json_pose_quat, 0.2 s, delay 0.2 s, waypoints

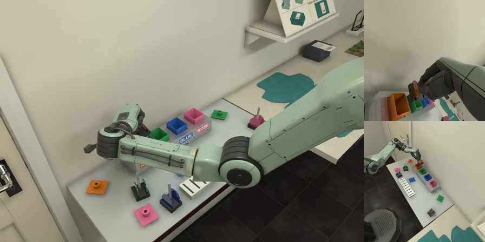R 738 124 183, 22 -51 -83, 64 -57 52, 0, tips 20 50 148, 31 64 150, 8 60 148, -14 50 73. Base. Camera 34 570 843, 57 -54 -62, -71 -70 -4
{"arm": {"position": [0.738, 0.124, 0.183], "rotation": [0.289, 0.885, 0.365, 0.005], "gripper": 0.000, "thumb": [0.020, 0.050, 0.148], "index": [0.031, 0.064, 0.150], "middle": [0.008, 0.060, 0.148], "ring": [-0.014, 0.050, 0.073]}, "base": [0.000, 0.000, 0.000]}

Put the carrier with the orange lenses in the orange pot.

{"arm": {"position": [0.732, 0.119, 0.181], "rotation": [0.287, 0.885, 0.365, 0.001], "thumb": [0.020, 0.050, 0.147], "index": [0.031, 0.063, 0.149], "middle": [0.007, 0.061, 0.148]}, "base": [0.000, 0.000, -0.001]}
